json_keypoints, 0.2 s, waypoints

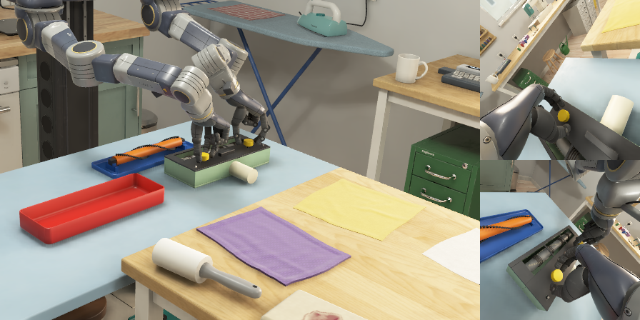R 622 -85 68, 0 0 -100, -31 95 0, 31, tips 15 24 124, 24 69 125, 6 70 126, -10 40 64, -22 40 58. L 617 76 70, 0 0 -100, -49 -87 0, 35, tips 15 -21 125, 24 -72 125, 6 -71 125, -10 -40 62, -21 -39 58. Base. Camera 1862 -1254 768, -64 67 -38, 70 71 7
{"right": {"points": [622.5, -84.6, 188.4, 630.0, -109.0, 68.4, 614.0, -60.4, 68.4], "thumb": [15.1, 23.6, 124.4], "index": [23.8, 69.3, 125.4], "middle": [5.7, 70.2, 125.7], "ring": [-9.9, 40.2, 64.0], "little": [-21.7, 39.8, 57.7]}, "left": {"points": [617.3, 75.9, 190.0, 603.7, 51.9, 69.9, 631.1, 100.2, 70.0], "thumb": [15.1, -21.3, 124.6], "index": [23.6, -72.0, 125.4], "middle": [6.0, -71.5, 125.1], "ring": [-9.9, -39.9, 62.4], "little": [-21.3, -39.2, 58.0]}, "base": [0.0, 0.0, 0.000]}

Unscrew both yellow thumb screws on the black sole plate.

{"right": {"points": [622.2, -83.7, 205.1, 629.5, -108.1, 85.1, 613.9, -59.5, 85.1], "thumb": [14.6, 23.5, 124.5], "index": [23.8, 68.5, 125.4], "middle": [5.7, 70.6, 125.6], "ring": [-10.0, 40.1, 65.6], "little": [-21.4, 39.5, 58.6]}, "left": {"points": [616.6, 77.5, 207.8, 602.4, 53.8, 87.7, 630.9, 101.6, 87.8], "thumb": [15.4, -21.2, 124.6], "index": [23.9, -72.1, 125.3], "middle": [6.0, -71.3, 125.0], "ring": [-9.9, -39.9, 64.4], "little": [-20.9, -39.2, 58.6]}}
